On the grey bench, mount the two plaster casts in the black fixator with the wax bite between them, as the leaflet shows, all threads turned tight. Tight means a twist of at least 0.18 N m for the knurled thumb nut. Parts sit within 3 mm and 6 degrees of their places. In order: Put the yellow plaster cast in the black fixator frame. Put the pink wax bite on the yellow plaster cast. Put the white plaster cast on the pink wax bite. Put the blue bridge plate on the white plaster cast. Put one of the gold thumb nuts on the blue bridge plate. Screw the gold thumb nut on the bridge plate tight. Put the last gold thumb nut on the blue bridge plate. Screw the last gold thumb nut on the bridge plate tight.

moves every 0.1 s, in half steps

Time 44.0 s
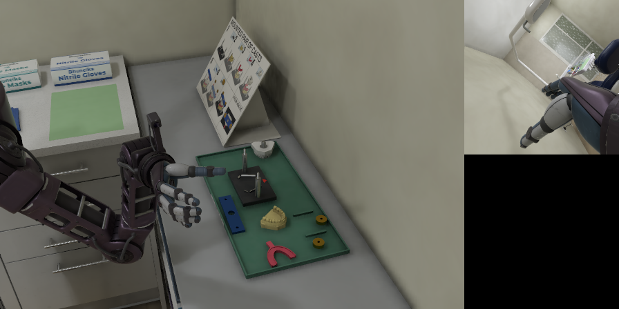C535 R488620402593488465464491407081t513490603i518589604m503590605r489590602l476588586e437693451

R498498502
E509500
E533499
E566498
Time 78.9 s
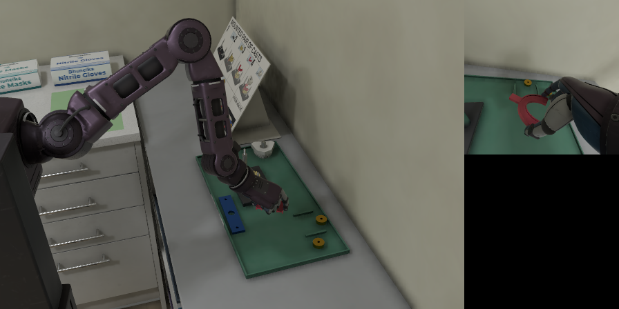C535 R517701488511594532595500468042t513503605i513577605m505538553r492535548l482535543e472601503

R479476563500540500500
R479476563500540500500
R481478564500540500500
R482478566500540500500
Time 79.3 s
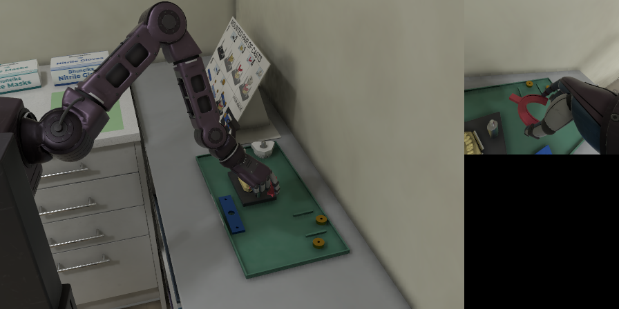C535 R513697500519594528582500443042t513503605i513577605m505538553r492535548l482535543e457599518

R480478565500540500500
R480476565500540500500
R481476564500540500500
R480478565500540500500t501508500i499492500
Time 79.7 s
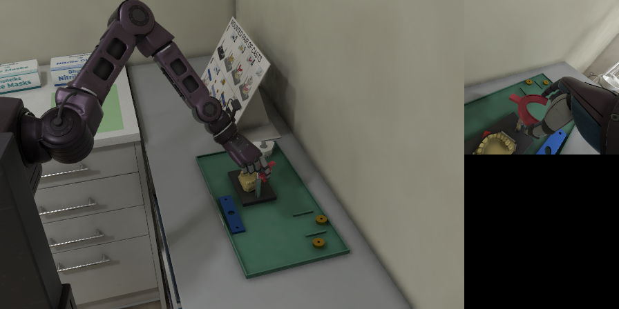C535 R510692513526594522564500423042t513503605i513577605m505538553r492535548l482535543e437604533

R480482565499540502500
R481488564501540503500e435572539
R482506560500538500500e454576530
R482532555500536500500e477582523
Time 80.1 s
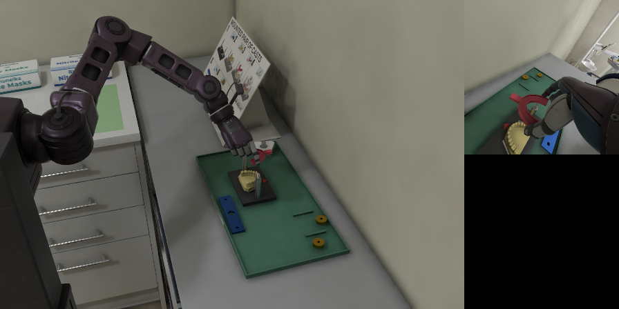C535 R506691526531594514541500409042t513503605i512577605m505538553r492535548l482535543e423618541

R487558540500526500500
R491572520
R497568503500504500500
R497552497
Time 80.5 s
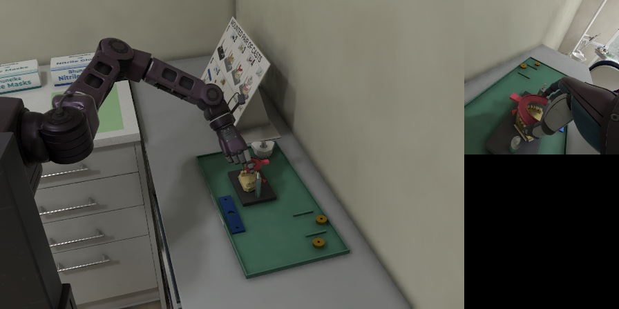C535 R505703531532594509529500404042t514503605i512577605m505538553r492535548l482535543e422631544

R497530497
R498512499
R499502497
Rt499508500i502493501
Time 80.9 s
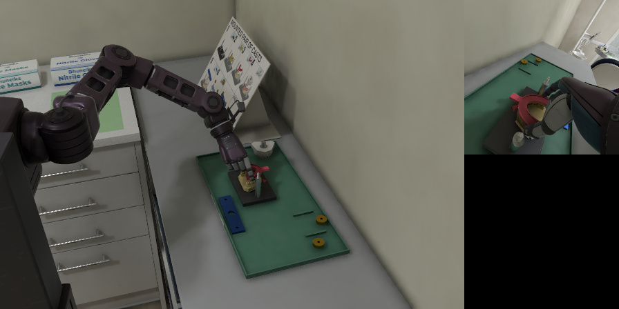C535 R505708531533594509529500404042t514503605i512577605m505538553r492535548l482535543e423635544

hold
hold
hold
hold
